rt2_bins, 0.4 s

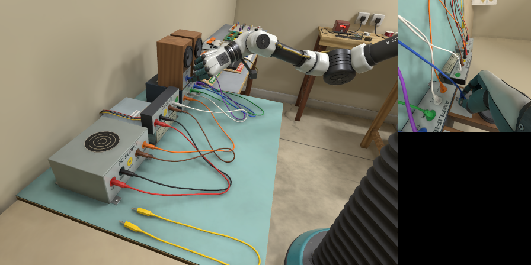R 632 -490 122, 70 -42 -58, 56 82 8, 0, tips 14 36 125, 16 56 126, 6 45 63, -10 43 56, -22 42 51. Base. Camera 806 275 464, -21 -78 -59, -97 22 6

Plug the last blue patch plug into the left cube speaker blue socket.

0 130 127 127 128 128 128 255 128 128 128 128 128 128 128 128 128 128 128 128 128 128 128 128 128 128
